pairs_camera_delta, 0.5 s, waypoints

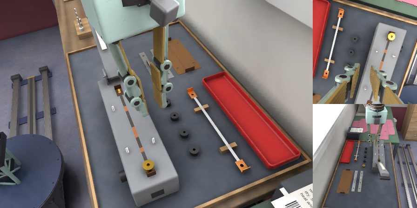R -12 -10 470, 11 67 73, -88 41 -25, 28. Camera 1245, -11 -68 -72

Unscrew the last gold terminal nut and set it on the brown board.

position x=-6 y=+84 z=-72 rotation rx=+1.5 ry=+15.4 rz=+16.6
